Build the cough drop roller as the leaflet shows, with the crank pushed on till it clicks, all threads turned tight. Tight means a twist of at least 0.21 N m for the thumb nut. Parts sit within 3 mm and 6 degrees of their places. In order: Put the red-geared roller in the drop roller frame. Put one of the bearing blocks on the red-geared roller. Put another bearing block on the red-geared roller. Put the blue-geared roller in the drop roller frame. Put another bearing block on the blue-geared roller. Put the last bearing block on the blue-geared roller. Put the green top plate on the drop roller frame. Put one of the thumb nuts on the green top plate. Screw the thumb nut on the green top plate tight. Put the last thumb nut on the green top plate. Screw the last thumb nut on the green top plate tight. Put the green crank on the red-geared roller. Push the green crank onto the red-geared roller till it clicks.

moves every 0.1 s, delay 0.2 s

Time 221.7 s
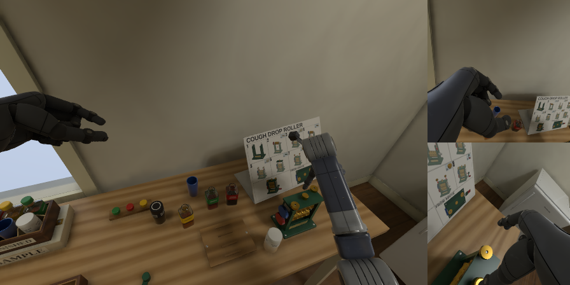C538 R587633366500600500588500548096t515489623i524604625m506606625r490540566l478539559e575618284 L448544319572557538547500412019t515477624i515430626m506456574r490460566l479461559e375575270

R461502483499479501500t500515501i500490500m500487500
R455502481499476501500t500513500i500493498m500487500
R452503480499475502500t500514500i500491499m500487500
R451503480499474502500t500514500i500488500m500488500
R451503480500474502500t500511500i500487500m500488500e495510485
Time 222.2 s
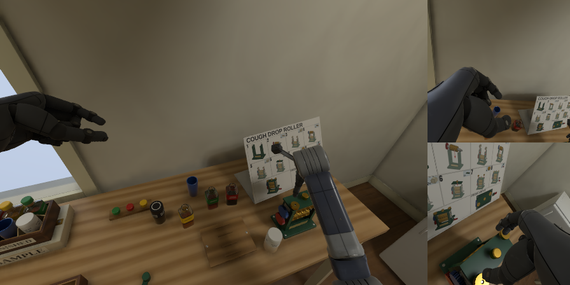C538 R566634358498600499564502577063t515510624i523589625m506588625r490540566l478539559e571625275 L449544319572557538547500412019t515477624i515430626m506456574r490460566l479461559e375575270

R452503481500475502500t500503500i500489500m500490500
R453503481499475502500t500502500i500495500m500495500
R452503480499474502500t500498500i501500500m500501500
R452503480499474502500t501514497i500494499m500494498r500500499l501500499
R452503480499475502500t500502500i500498500m500498500r500499500l501500500
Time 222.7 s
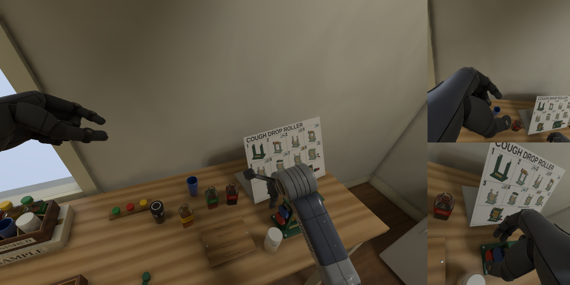C538 R536636346497600496514504599042t515519624i524575625m506576625r490540566l478539559e567630268 L449544319572557538547500412019t515477624i515430626m506456574r490460566l479461559e375575271

R451503480499475502500t501514497i499492499m500493499r500500499l501500499
R452504480499474502500t500495501i500501500m500501501r500500501l500500501
R452505480499474503500e498499503
R453506481500475503500i500504501
R454510481500474502500
